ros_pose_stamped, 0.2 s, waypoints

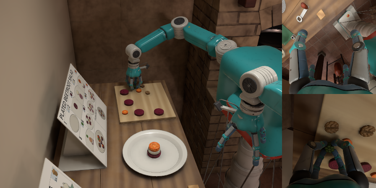R 449 -525 29, 0 0 -100, 51 86 0, 21, tips 0 -15 123, 17 0 124, 0 19 124, -18 0 124. L 298 274 277, 0 0 -100, 0 -100 0, 126, tips 0 73 123, 73 0 123, 0 -73 123, -73 0 123. Base. Camera 730 781 835, -20 -82 -54, -97 24 0
right_pose: {position: {x: 0.4491, y: -0.5251, z: 0.0291}, orientation: {x: -0.264, y: -0.964, z: 0.000, w: 0.003}}
right_gripper: {position: 0.0214}
right_thumb: {thumb_x: 0.0000, thumb_y: -0.0155, thumb_z: 0.1233}
right_index: {index_x: 0.0169, index_y: 0.0000, index_z: 0.1239}
right_middle: {middle_x: 0.0000, middle_y: 0.0194, middle_z: 0.1238}
right_ring: {ring_x: -0.0176, ring_y: 0.0000, ring_z: 0.1238}
left_pose: {position: {x: 0.2983, y: 0.2744, z: 0.2773}, orientation: {x: 1.000, y: 0.000, z: -0.001, w: 0.000}}
left_gripper: {position: 0.1261}
left_thumb: {thumb_x: 0.0000, thumb_y: 0.0727, thumb_z: 0.1231}
left_index: {index_x: 0.0728, index_y: 0.0000, index_z: 0.1231}
left_middle: {middle_x: 0.0000, middle_y: -0.0728, middle_z: 0.1231}
left_ring: {ring_x: -0.0728, ring_y: 0.0000, ring_z: 0.1231}
base: {forward: 0.0000, left: 0.0000, turn_left: 0.000}

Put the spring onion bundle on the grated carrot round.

right_pose: {position: {x: 0.4486, y: -0.5258, z: 0.0324}, orientation: {x: -0.265, y: -0.964, z: 0.001, w: 0.005}}
right_gripper: {position: 0.0057}
right_thumb: {thumb_x: 0.0000, thumb_y: -0.0100, thumb_z: 0.1217}
right_index: {index_x: 0.0120, index_y: 0.0000, index_z: 0.1212}
right_middle: {middle_x: 0.0000, middle_y: 0.0118, middle_z: 0.1213}
right_ring: {ring_x: -0.0131, ring_y: 0.0000, ring_z: 0.1211}
left_pose: {position: {x: 0.2985, y: 0.2742, z: 0.2774}, orientation: {x: 1.000, y: 0.000, z: -0.001, w: 0.000}}
base: {forward: -0.0002, left: 0.0000, turn_left: 0.000}
